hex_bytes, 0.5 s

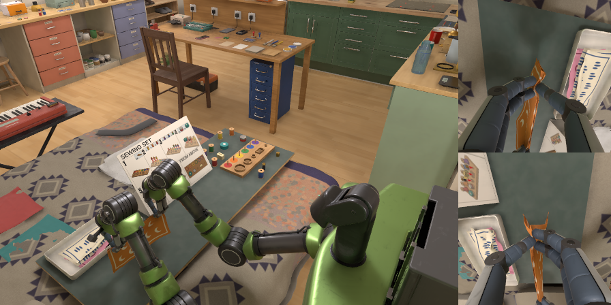R -278 886 914, -6 100 4, 80 7 -59, 0, tips 0 -7 145, 12 5 146, -12 5 146. L -388 887 758, -6 100 4, -84 -7 54, 0, tips 0 10 146, 12 -6 147, -12 -5 147. Base. Camera 1042, -1 56 83, 100 1 0

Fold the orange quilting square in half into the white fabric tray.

8087FF801800800800FFF8008008008008008008008008007F88007FF800800800FFF800800800800800800800800800807A43800
